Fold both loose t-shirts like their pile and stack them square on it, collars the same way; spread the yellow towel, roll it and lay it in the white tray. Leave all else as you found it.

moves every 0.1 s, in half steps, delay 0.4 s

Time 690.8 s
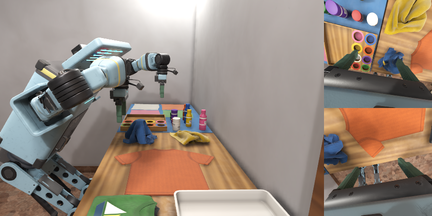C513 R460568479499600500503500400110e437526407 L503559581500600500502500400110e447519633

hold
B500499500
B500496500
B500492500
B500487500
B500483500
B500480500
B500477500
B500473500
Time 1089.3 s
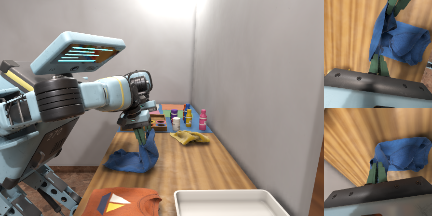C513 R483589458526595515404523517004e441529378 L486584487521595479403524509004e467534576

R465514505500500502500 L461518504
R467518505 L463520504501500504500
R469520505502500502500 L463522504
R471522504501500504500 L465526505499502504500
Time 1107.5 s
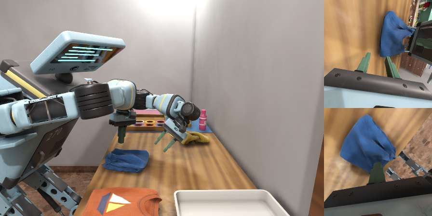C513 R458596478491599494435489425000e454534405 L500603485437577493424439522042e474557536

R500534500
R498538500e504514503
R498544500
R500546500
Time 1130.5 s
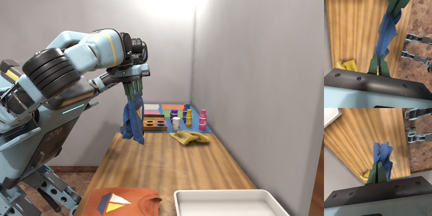C513 R474545460516597517402514516002e437514382 L477544488511597480401513511006e461515572

B499492502
B499488503
B498485503
B498482503
B498480504
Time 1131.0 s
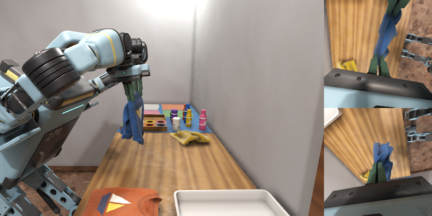C513 R474545460516597516402514516002e437514382 L477544487511597480401513511006e461515571

B497477505
B497474506
B497472506
B497470506
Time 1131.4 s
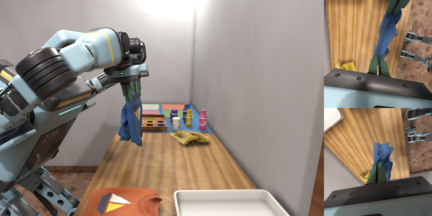C513 R472545454516597517402514515002e436514376 L475544482511597480401513510006e459515566

B496468506
B496466507
B496464508
B496463508
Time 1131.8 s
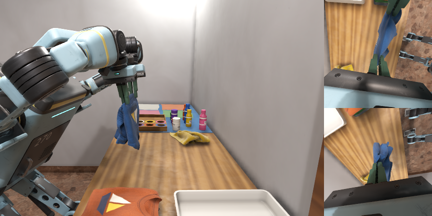C513 R470545446516597517402514513002e435514367 L472544473512597480401513508006e455515557

B496462508
B496462508
B496461508
B496460508
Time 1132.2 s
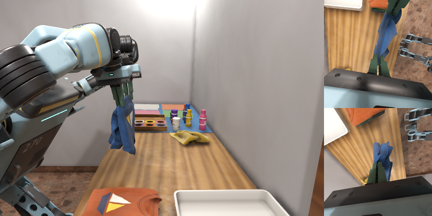C513 R467545433516597517402514511002e434514354 L469544461512597480401513506006e450515545

B496461508
B495461508
B495462508
B496462508
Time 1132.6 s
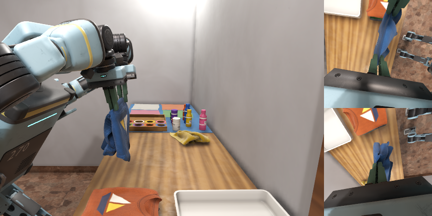C513 R465545420515597518401514509002e433514339 L466544448512597481401513504006e444515530

B496463507
B496465507
B496466507
B497468507
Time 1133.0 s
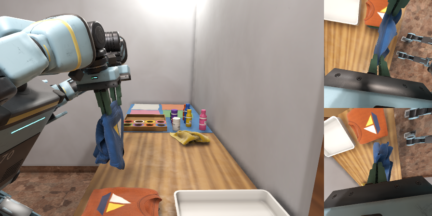C513 R462545405515597518401514507002e433514324 L463544433513597481401513501006e439515516

B497470506
L502500500 B497473505
B497475505
B498477505
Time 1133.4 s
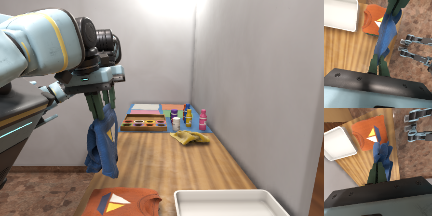C513 R460545392514597518401514504002e433514311 L460544420513597481401513499006e435515502

B498480504
B498483504
B498487503
B499490502
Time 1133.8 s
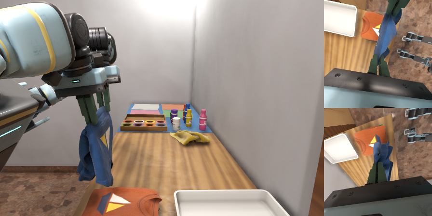C513 R459545382514597519401514503002e433514300 L458544410514597482401513498006e432515491

B499493501
B499495501
hold
hold
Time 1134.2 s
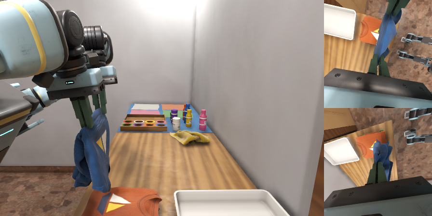C513 R458545376514597519401514502002e433514294 L457544404514597482401513496006e430515485

hold
hold
hold
hold
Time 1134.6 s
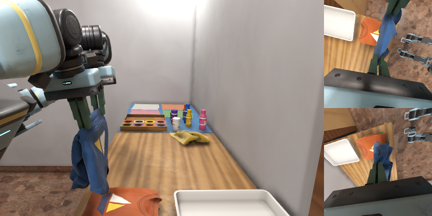C513 R458545374514597519401514501002e433514292 L457544402514597482401513496006e429515483

hold
hold
hold
hold
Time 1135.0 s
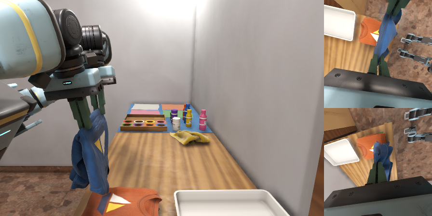C513 R458545374514597519401514501002e433514292 L457544402514597482401513496006e429515483

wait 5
R516502498501500494500 L516502498501498494500
R535504497500502490500 L535504497500498490500
R543506494500502488500 L543506494500498488500
R541506496500502488500 L543506496500496486500
R541506494500502488500 L541506496500496486500
R541506496500502488500 L539506496500498488500
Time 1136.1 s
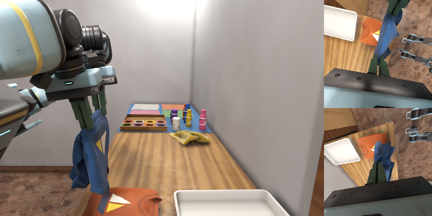C513 R460545374517597519401517502002e433514291 L459544402517597482401516496006e429515483

R541506496500502486500 L541506496500498488500
R539504496500502486500 L541506496500496486500e501498496
R539504494502504488500 L541506496500496486500
R541506494502504488500 L541504496500498486500
